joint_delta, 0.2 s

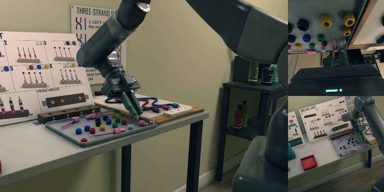R joints 12 66 58 2 101 2, 522 -159 44, -68 19 -71, -26 -96 0, 16. Torso joints 472. Camera 96 579 272, 47 -86 -20, -88 -48 3

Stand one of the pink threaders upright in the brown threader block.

R500505501500494500500
